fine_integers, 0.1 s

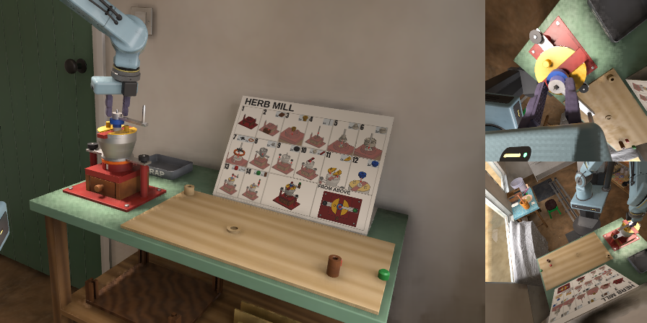R 412 428 224, -9 25 -97, 95 30 -1, 30. Base. Camera 410 -625 429, 29 91 -30, 96 -28 7
41233,42789,22359,-17250,-23506,-2196,2970,0,0,0

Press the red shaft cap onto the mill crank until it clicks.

41075,42055,24819,-17512,-23324,-2243,2971,-9,-12,0
